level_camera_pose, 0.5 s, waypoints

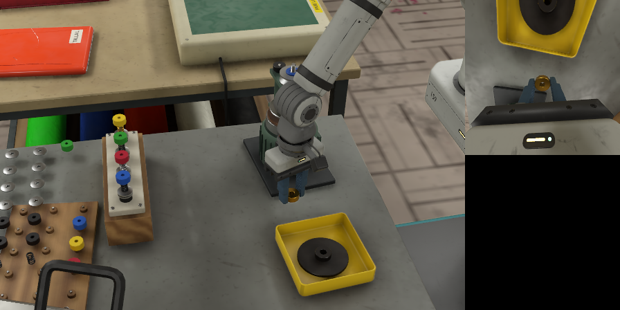R 117 962 1036, 0 100 0, -85 0 -52, 31. Base. Camera 1020, 0 64 77, 100 0 0
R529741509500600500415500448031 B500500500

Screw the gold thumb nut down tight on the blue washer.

R530692519500600499451499413000
